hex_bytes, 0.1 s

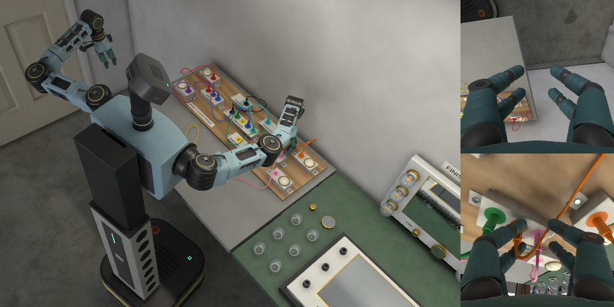R 329 1437 1159, -8 96 -27, 96 0 -28, 27, tips 19 -21 131, 19 22 131, -19 25 131, -19 -24 131. L -446 1272 1477, 12 99 7, -54 0 84, 33, tips 19 25 131, 19 -25 131, -19 -25 131, -19 24 131. Base. Camera 1500, 6 79 61, 100 -7 0

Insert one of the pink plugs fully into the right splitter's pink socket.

7E37F87D5800800800C04800800800800800800800800800800814803800800800800800800B42800800800800800800800800800800800800800800800
